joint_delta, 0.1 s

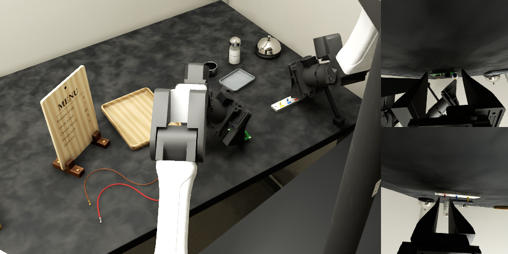R joints -24 4 159 -34 78 -10, 376 -409 26, 79 -13 -60, 15 99 -1, 20. L joints 46 57 67 22 49 -44, 393 -177 14, -18 -75 -63, 97 -23 0, 75. Camera -258 489 903, 57 -46 -68, -66 -75 -4

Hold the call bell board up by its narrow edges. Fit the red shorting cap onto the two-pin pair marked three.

R500500501497500500500
